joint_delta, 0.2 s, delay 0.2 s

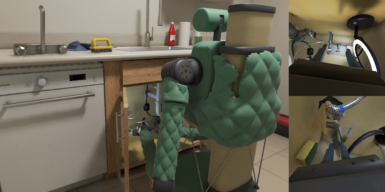R joints 13 5 -26 71 -88 -49 153, 867 -188 89, 90 -44 0, 27 57 78, 21. L joints -18 19 -15 122 -8 -38 17, 592 193 162, 88 -14 -45, 20 98 9, 60. Torso joints 283. Base. Camera -735 931 906, 82 -50 -28, -52 -85 1

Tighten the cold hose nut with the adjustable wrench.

R488512505524506504494479 B500500500
